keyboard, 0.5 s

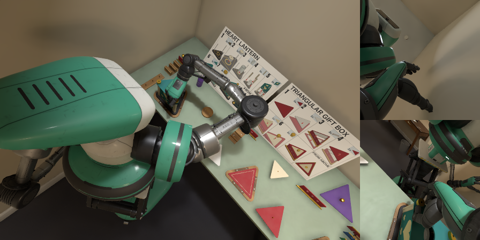R 62 814 441, -1 100 -1, -58 -2 -82, 11, tips 20 29 106, 18 66 108, 6 45 71, -10 42 63, -22 40 57. L -416 705 424, -52 -54 66, -60 78 17, 96, tips 15 12 123, 21 -106 124, 4 -106 125, -13 -107 122, -28 -104 102. Base. Camera 945, 9 92 39, 99 -10 0

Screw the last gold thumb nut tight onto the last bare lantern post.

R> x5 thumb -13 5 0 index 12 -7 0
